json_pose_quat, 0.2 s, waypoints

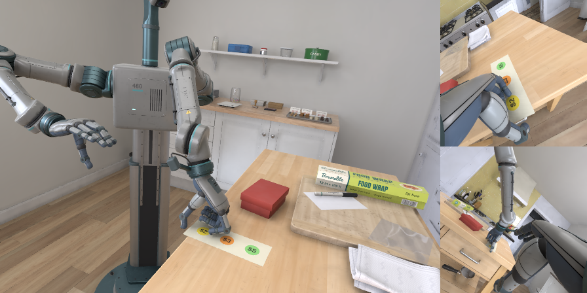R 498 -82 124, 37 60 -71, 37 61 71, 93, tips 15 -10 122, 21 103 119, 4 105 123, -13 105 119, -28 102 98. L 659 178 -5, 5 -28 -96, -47 -85 23, 34, tips 17 -5 120, 19 -70 99, 6 -36 87, -9 -32 78, -18 -32 70. Camera 1192 103 382, -94 17 -30, 15 98 10
{"right": {"position": [0.498, -0.082, 0.124], "rotation": [0.104, 0.248, 0.890, 0.367], "gripper": 0.093, "thumb": [0.015, -0.010, 0.122], "index": [0.021, 0.103, 0.119], "middle": [0.004, 0.105, 0.123], "ring": [-0.013, 0.105, 0.119], "little": [-0.028, 0.102, 0.098]}, "left": {"position": [0.659, 0.178, -0.005], "rotation": [0.133, 0.960, -0.238, 0.058], "gripper": 0.034, "thumb": [0.017, -0.005, 0.120], "index": [0.019, -0.070, 0.099], "middle": [0.006, -0.036, 0.087], "ring": [-0.009, -0.032, 0.078], "little": [-0.018, -0.032, 0.070]}}

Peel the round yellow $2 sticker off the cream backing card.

{"right": {"position": [0.500, -0.082, 0.123], "rotation": [0.103, 0.249, 0.890, 0.367]}, "left": {"position": [0.654, 0.171, -0.022], "rotation": [0.143, 0.960, -0.237, 0.047], "gripper": 0.007, "thumb": [0.016, -0.040, 0.120], "index": [0.017, -0.076, 0.105]}}
